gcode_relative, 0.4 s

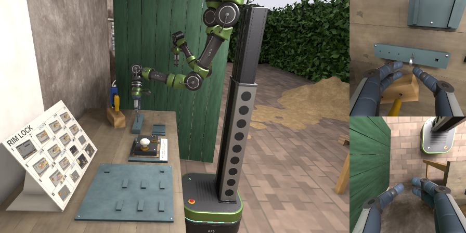R 325 -470 303, -1 0 -100, -8 100 0, 16, tips 0 -17 146, 12 16 147, -12 16 146. L 554 146 110, 2 -19 -98, -4 98 -19, 20, tips 0 19 146, 12 -18 147, -12 -18 146. Base. Camera 339 1507 616, -2 -93 -37, -100 -1 6

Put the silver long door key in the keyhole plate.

T1 G91 G1 X0.0 Y0.0 Z0.0 A0.0 B0.0 C0.0 S15.5
T2 G91 G1 X1.3 Y0.8 Z-23.3 A-0.5 B-0.4 C0.1 S19.9
